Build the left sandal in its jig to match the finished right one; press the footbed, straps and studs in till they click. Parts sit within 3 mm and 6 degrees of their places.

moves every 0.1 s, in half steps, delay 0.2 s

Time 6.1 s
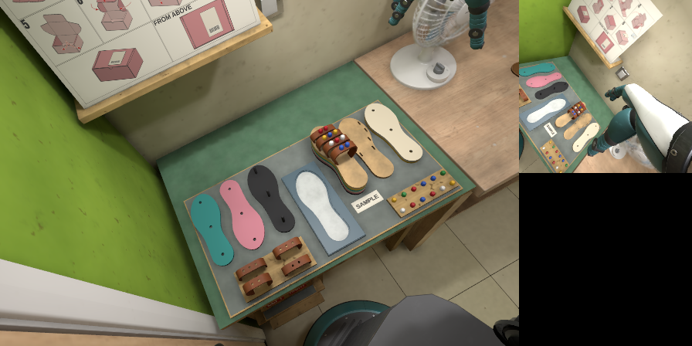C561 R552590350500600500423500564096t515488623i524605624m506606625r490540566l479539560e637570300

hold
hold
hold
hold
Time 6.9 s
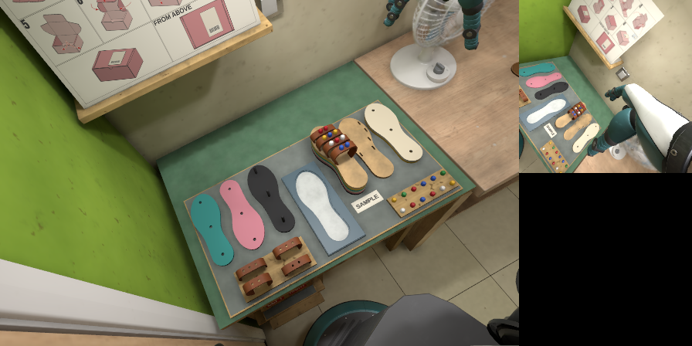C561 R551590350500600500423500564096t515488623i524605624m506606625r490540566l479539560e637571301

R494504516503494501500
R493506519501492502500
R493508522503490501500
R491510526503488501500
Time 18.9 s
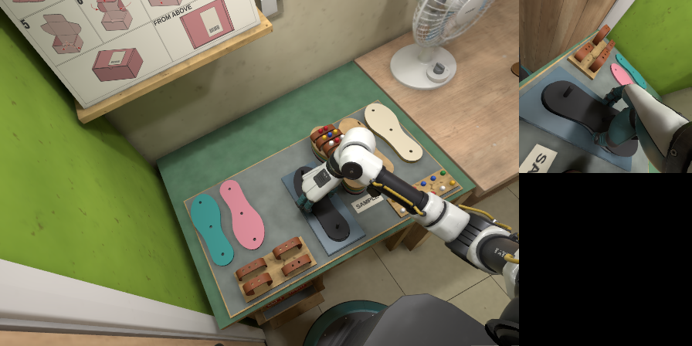C561 R510715337496600508411500455061t515508625i524582625m506587626r490543556l478542551e589684296

R498502497496500498500
R497502499495500496500
R499504498495500496500t500510500i500495500m500495500
Rt500503500i500498500m500498500
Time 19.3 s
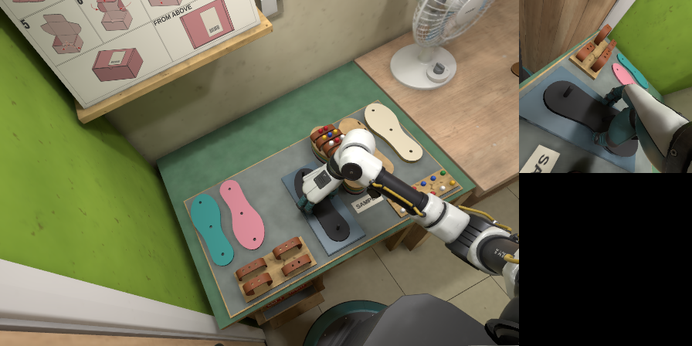C561 R510716337498600506411501455061t515508625i524582625m506587626r490543556l478542551e588684296

Rt500499500i500501500m500501500
R499498498500500500500t500497500i500504500m500503500
Rt500494500i500506500m500506500
Rt500493500i500511500m500506500r500498503l501498504
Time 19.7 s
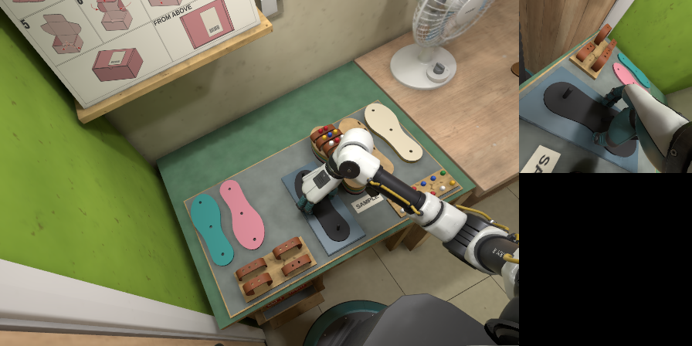C561 R510716337498600504411501455063t515507625i524583625m506587626r490543556l478542551e587684296

Rr500499503l500499503
Ri500505500r500498507l501498506
Rr500500504
Rm500501499r500499503l500500503
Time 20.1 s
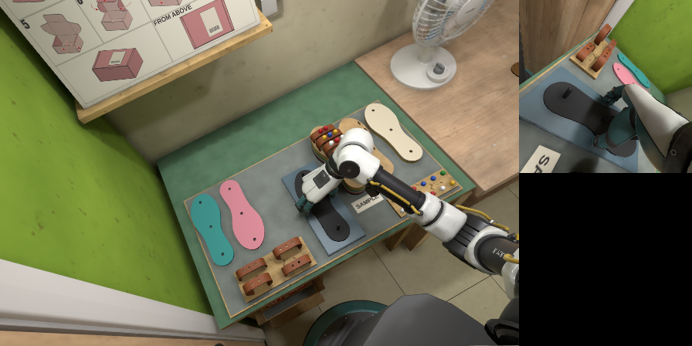C561 R510716337498600504411500455077t515501625i524593626m506593626r490542560l478540554e587684296

Rr500500502l500500502
Rr500500502l500500502
Rr500500502
R500496500494500499500r500500502
R499494503492500498500
R501494504r500499501
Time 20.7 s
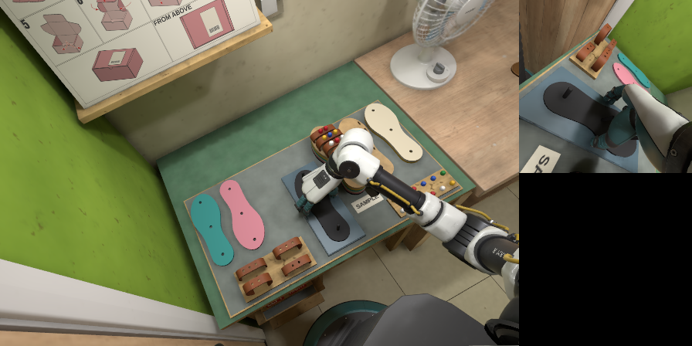C561 R510716337498600504411500454078t515500625i524593626m506594625r490541565l478539559e587684296

R500496500497500499500
hold
hold
hold
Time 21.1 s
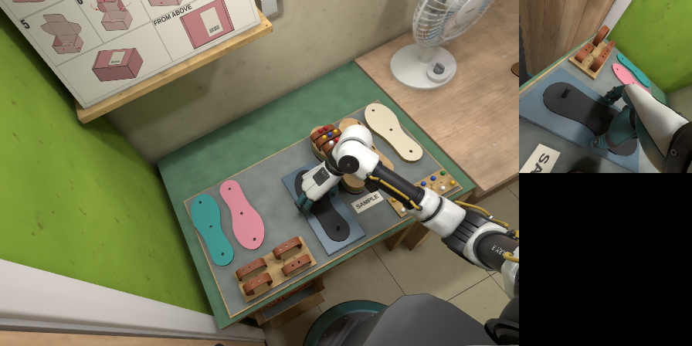C561 R510716337499600500411499455078t515500625i524593626m506594625r490540566l478539559e587683298

R492470498t500504500i500496500m500496501
R480442499
R457422500t501500500i500501500m500499500
R435424500t500505500i500498500m500497500r500500499
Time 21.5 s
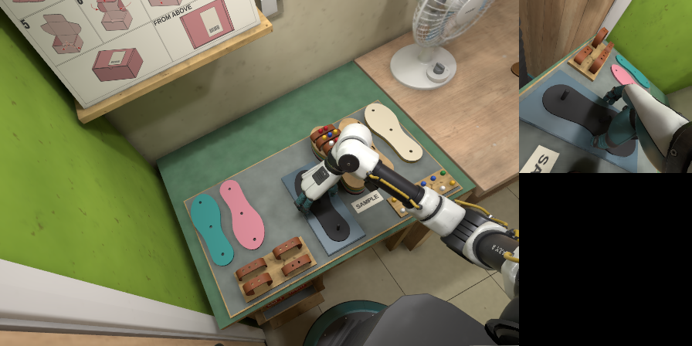C561 R508711337499600500411499455073t515503625i524590626m506591626r490540566l478539559e585683300

R409442500t500499500i500501500m500500499r500500501
R393466502t500504500i500497500m500498500r500500499
R386486499t500499500i500501500r500500501
R384492498t500504500i500498500m500497500r500500499
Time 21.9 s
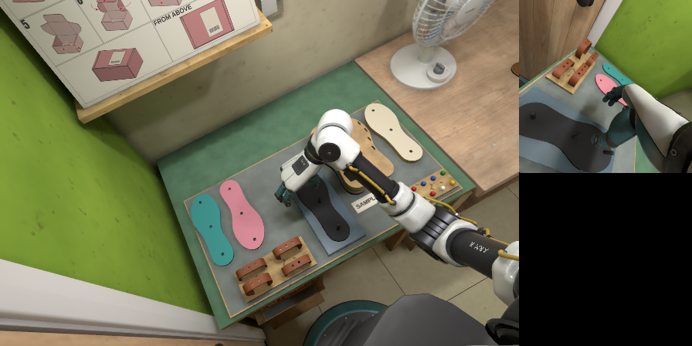C561 R492700338499600500411499455071t515504625i524590626m506590625r490540566l478539559e563682299

R385496500t500499500i500499500m500501500r500500501
R385498500i500499500m500501500
R387502500
R395510500
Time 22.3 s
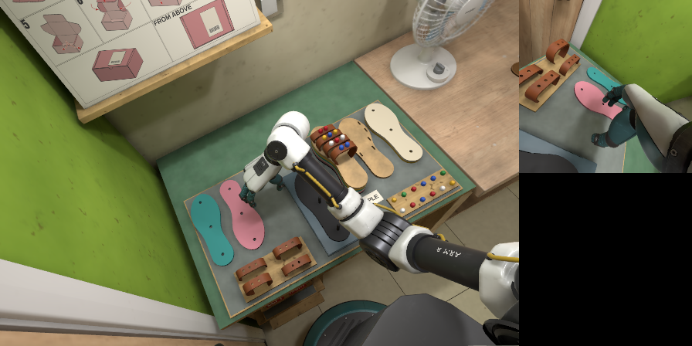C561 R469699338500600499411499454069t515505625i524589626m506589625r490540566l478539559e538675296

R419526501
R452538500
R480530499
hold
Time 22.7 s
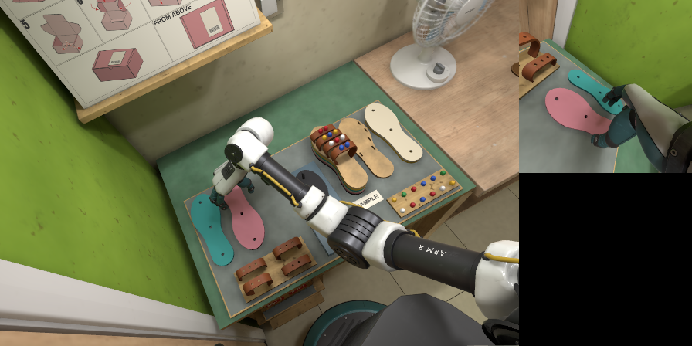C561 R452704338500600499411500454070t515504625i524589626m506589625r490540566l478539559e526665296

hold
hold
hold
R502526499
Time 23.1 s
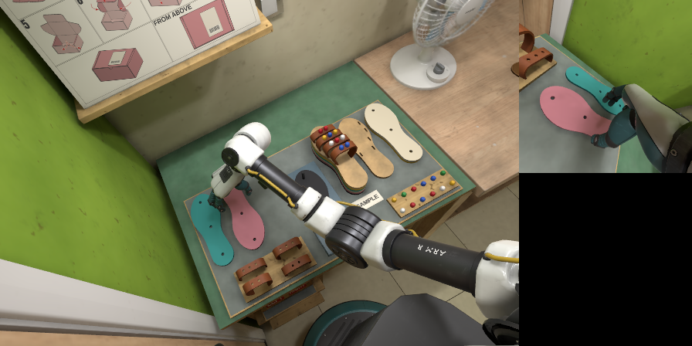C561 R451706339499600500411499455070t515504625i524589626m506589625r490540566l478539559e526665296

R502554499
R503568498
R502556499t500503500i500496500m500495500
R502536499
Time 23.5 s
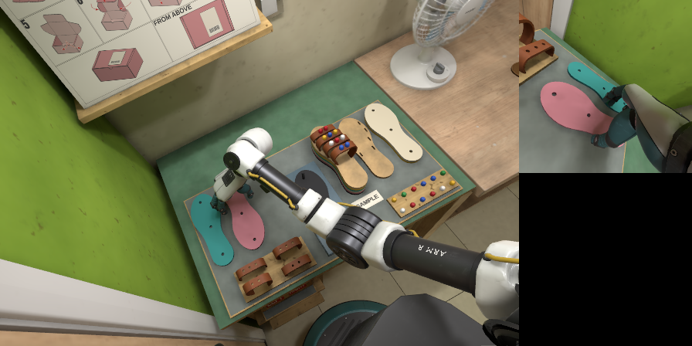C561 R451715339499600499411499455070t515504625i524589626m506589625r490540566l478539559e526666296

R502520499t500503500i500496500m500495500
R501506497t500503500i500496500m500495500
Rt499504500i500496500m500495500
Ri500496500m500495500
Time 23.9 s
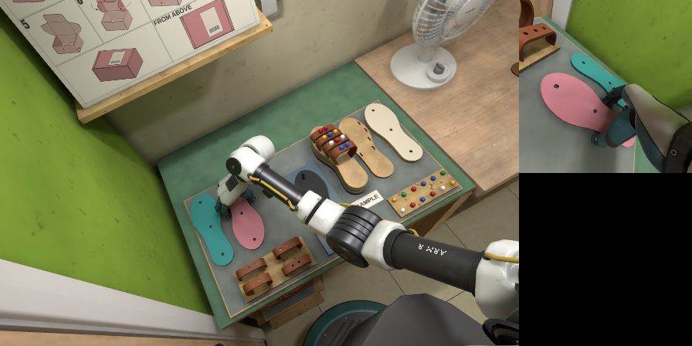C561 R451720339499600500411499455062t516507625i524585626m506584625r490540566l478539559e526665296

Ri500495500m500495500
Rm500495500
Ri500495500m500495500
Ri500495500m500495500
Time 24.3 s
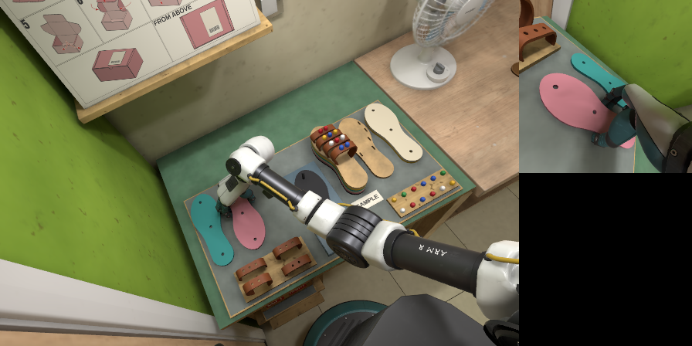C561 R451720339499600500411499455059t515506625i524581626m506579625r490540566l478539559e526665296

Ri500495500m500495500
Rt499500500i500495500m500499500
Rt500501500i500499500
Rt500508500i499497499m500496499r500500499
Rt500515499i499494499m500493498r500500497l501500497
Rt501520499i499491499m500491498
Rr500500497
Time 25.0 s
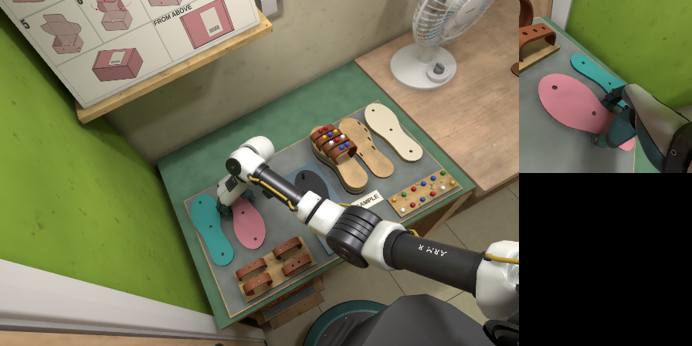C561 R451720339499600500411499455056t515506625i524578625m506576625r490540566l478539559e526665296

Rt500520499i500490499m500491498r500500497l501501498
Rr500500497l501501498
Rt500520498r500500497l500500498
R502498496t500517499i499492499m499492498r500500497l500500498
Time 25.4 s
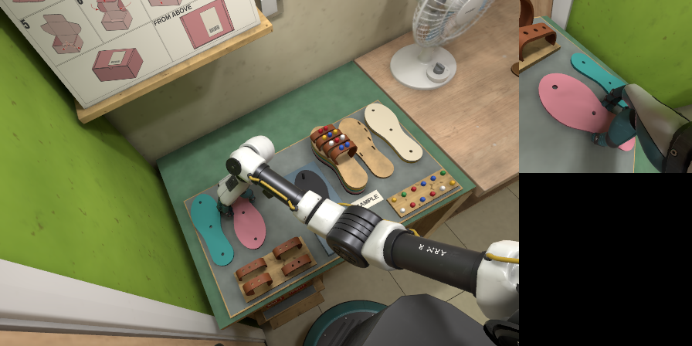C561 R451720339499600500411499455054t516507625i524577626m507574625r490540562l479540555e526665296

R502488496t500515499i499493499m499493498l500500498
R502476496t500514499i500494499m499494498r500501497l500501498
R502466496t500513499m500494499l500501498
R507458496t500512499i500495499
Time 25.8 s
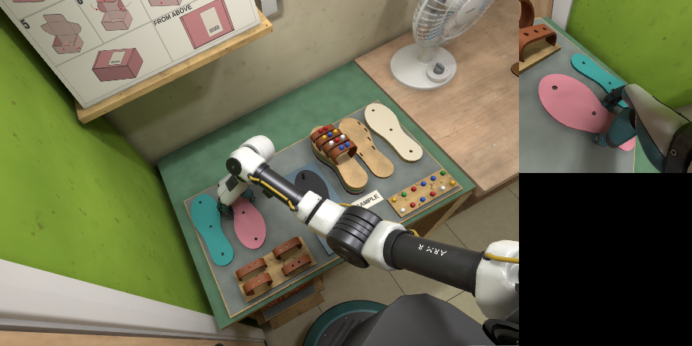C561 R451718339499600500411499455054t515507625i523577625m506575625r490540559l479540553e526666296

R511446495m500495499r500501499l500501499
R517428496
R519414497t501511500r499501499
R521416496r499501499
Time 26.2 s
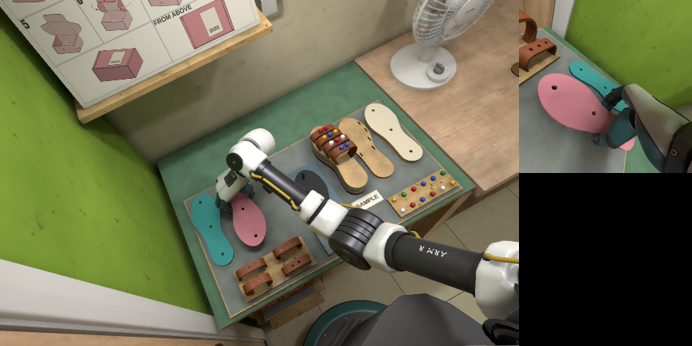C561 R453708339499600500411499455054t515507624i524577625m507575625r490541557l478542551e528667295

R516432494r500502499
R511456495i500496500
hold
R501492497
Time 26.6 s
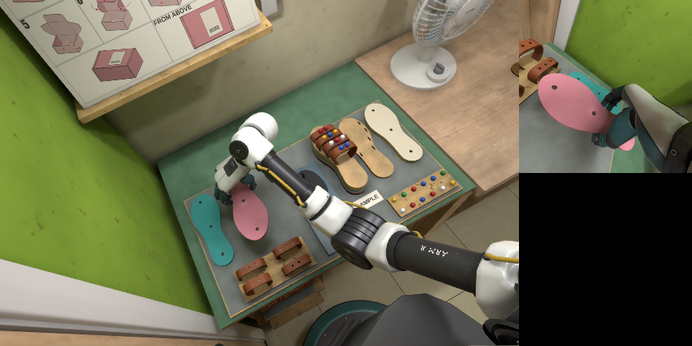C561 R457695338499600500411499455054t515507624i524577625m506575625r490543556l478542551e528667296

hold
hold
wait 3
R501496494
hold
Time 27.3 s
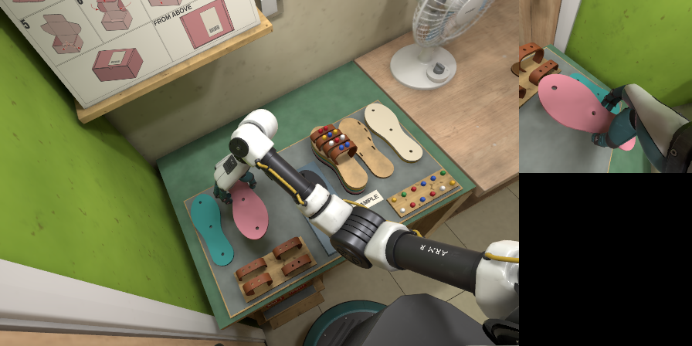C561 R457694338499600500411499455054t515507624i524577626m506575625r490543556l478542551e528667296

hold
hold
hold
B494504499
B484510496
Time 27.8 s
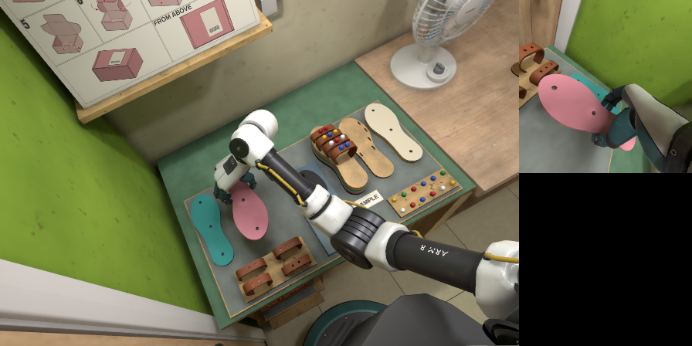C561 R457694338499600500411499455054t515507624i524577626m506575625r490543556l478542551e528667296

B473517492
B464523490
B456528488
B452531487
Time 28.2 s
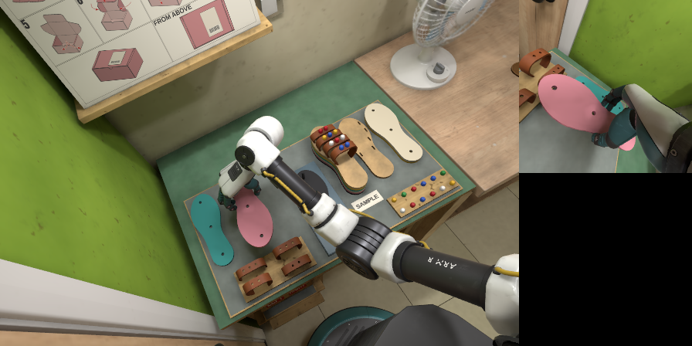C561 R462695329499600500410499456054t515507624i524577626m506575625r490543556l478542551e533668284

R500498500 B452532487
B455529488
B459526489
B467521491
